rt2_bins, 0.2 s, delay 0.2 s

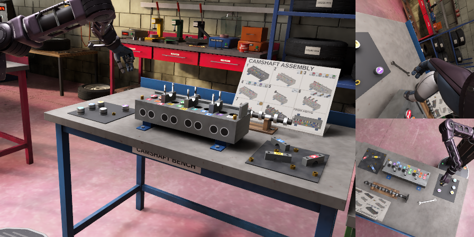R 459 -363 199, 2 -37 -93, 100 1 1, 42, tips 13 12 104, 20 67 105, 5 66 105, -9 34 55, -18 33 50. Base. Camera -758 -1063 445, 89 34 -31, 37 -93 5

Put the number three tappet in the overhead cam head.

0 128 128 128 128 128 128 121 128 128 128 128 128 128 128 128 128 128 128 128 128 128 128 132 155 128
